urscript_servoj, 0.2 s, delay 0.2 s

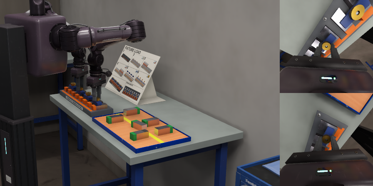R joints 96 30 -113 125 -71 -7 80, 327 -90 63, 0 0 -100, -98 -22 0, 27. L joints 109 31 -128 117 -58 2 -82, 394 133 63, 0 0 -100, -96 -29 0, 27. Torso joints 789. Base. Camera -1132 -1802 744, 69 66 -28, 69 -72 0
servoj([1.6719, 0.5268, -1.9676, 2.1889, -1.2341, -0.1293, 1.4018]) # right
rq_move(192) # right
servoj([1.9044, 0.5441, -2.2388, 2.0457, -1.0111, 0.0391, -1.4306]) # left
rq_move(192) # left
set_torso([0.789])
set_base([0.000, 0.000, 0.0000])

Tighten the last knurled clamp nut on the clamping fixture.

servoj([1.6550, 0.5328, -1.9559, 2.1886, -1.2475, -0.1392, 2.0249]) # right
rq_move(216) # right
servoj([1.8935, 0.5517, -2.2272, 2.0456, -1.0221, 0.0331, -2.0531]) # left
rq_move(216) # left
set_torso([0.790])
